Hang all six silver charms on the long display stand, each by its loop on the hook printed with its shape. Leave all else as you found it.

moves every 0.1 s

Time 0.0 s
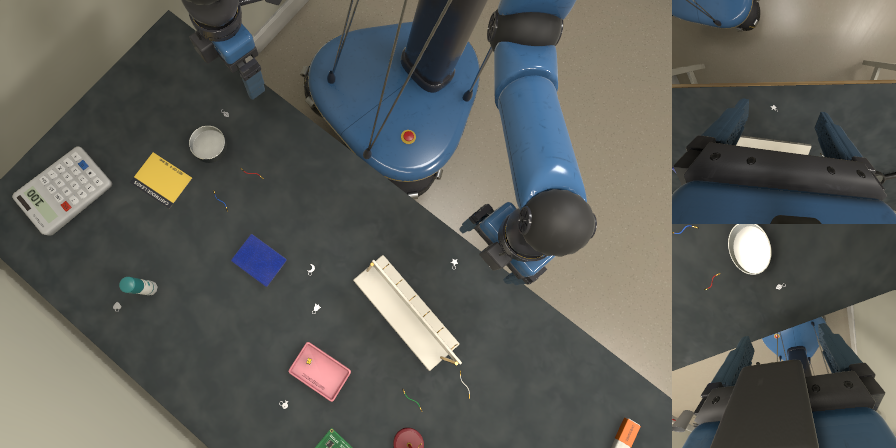C579 R461680351500600500437500577094e489644422 L564685276500600500563500423094e570650352

hold
R500496500497500501500 L500494500496500500500
R500491500492500503500 L500485500490500501500
R500486501490500504500 L500474501485500502500
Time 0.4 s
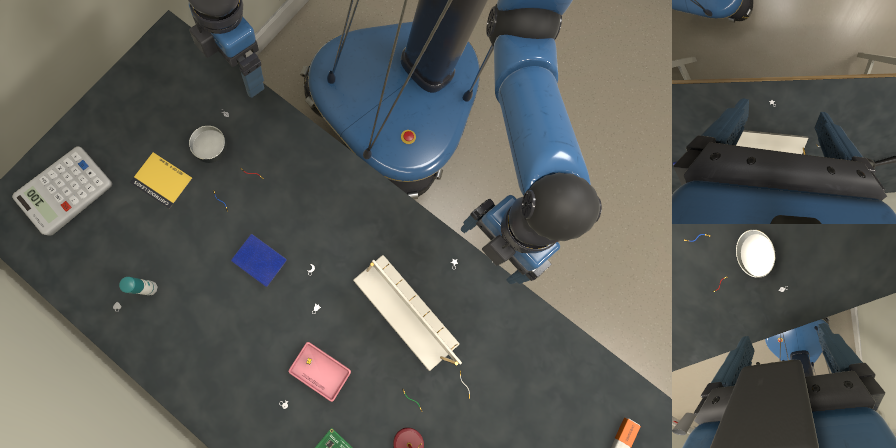C579 R461677351497600493437504577094e489646425 L564681276499599490563493423094e570651355

R500481502492500504500 L501464502483500502500
R500482501495500502500 L501466501485500501500
R500488500 L500478500491500500500
R500494499 L499489499496500500500
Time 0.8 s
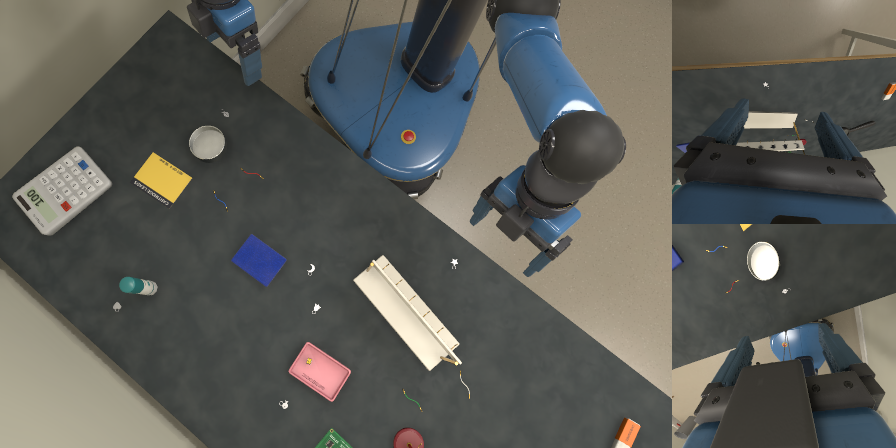C579 R461671352495599486437507577094e490647427 L564668276498596471563479426094e570653362

hold
hold
hold
hold
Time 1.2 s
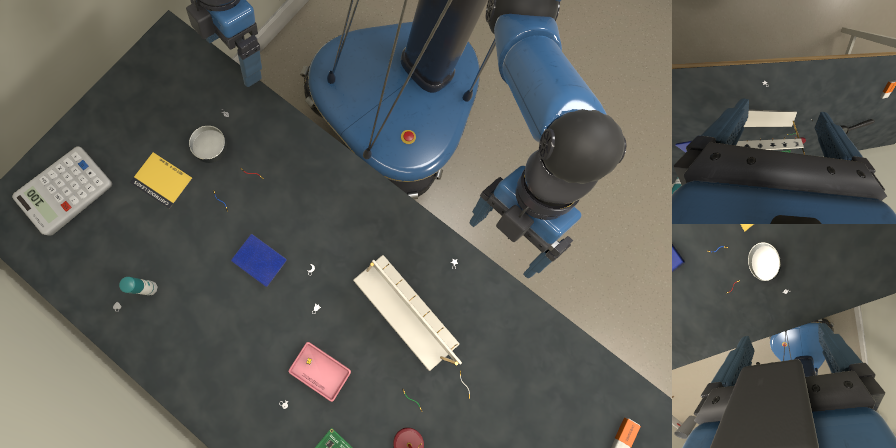C579 R461670351495599486437507577094e490646427 L564668276498596471564479426094e570653362

hold
hold
B505499500
B512496500
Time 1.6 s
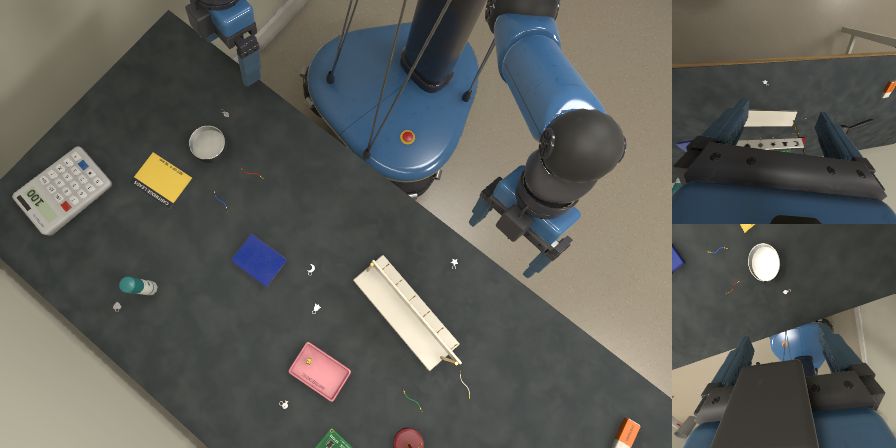C579 R460670351494599486437507577094e490646426 L563668276498596471564479426094e570653361

B519494500
B525492500
B530491499
L498500499 B533490499
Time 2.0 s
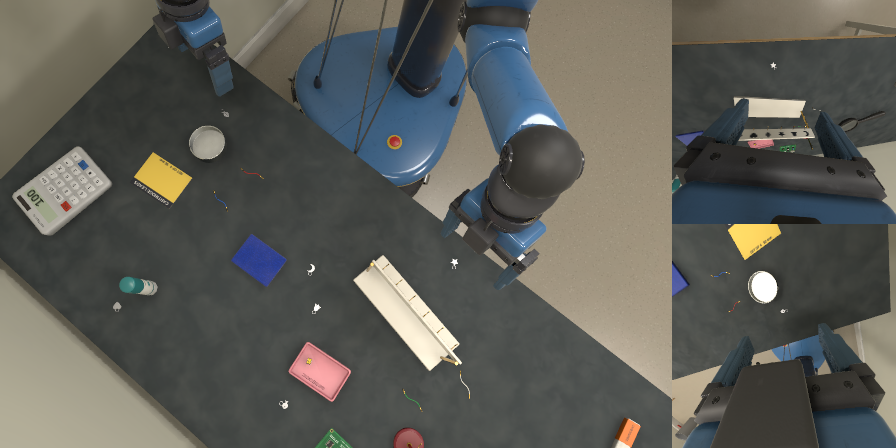C579 R448670346495599486437507577094e479646422 L551668271498596471563479426094e559653357

B533490500
B531490500
B528491500
B524493500
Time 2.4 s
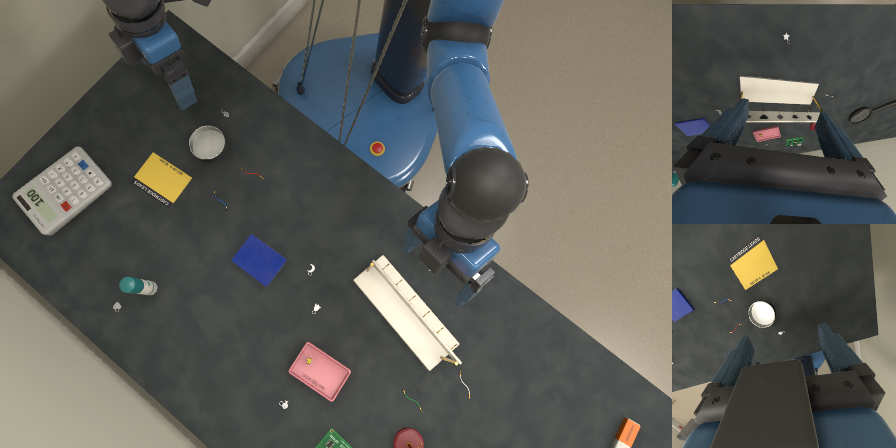C579 R434671341495599486437507577094e466646417 L537668265498596471563479426094e546653352

B517495500
B510497499
hold
hold
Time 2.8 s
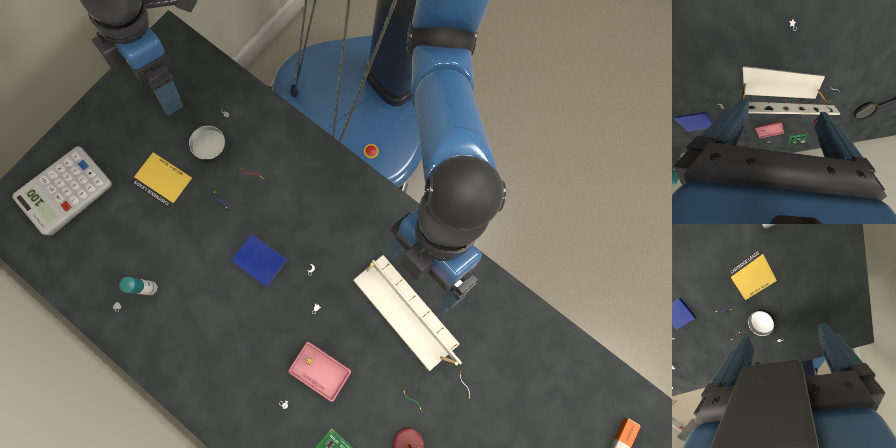C579 R430671339495599486437507577094e461646415 L533668264498596471563479426094e540653349

R502498501 B501500500
B502499500
B503499500
B505499500
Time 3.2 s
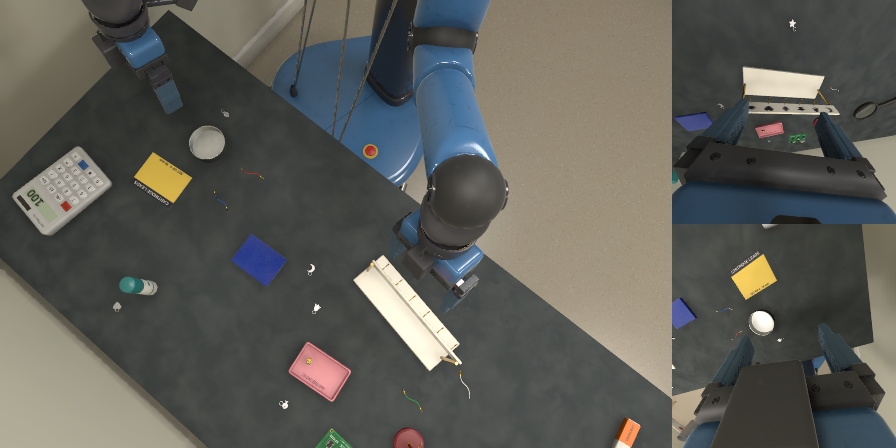C579 R430670339494599486437507577094e460646415 L533668264498596471563479426094e540653349

B506498500
B506498500
B506498500
B506498500
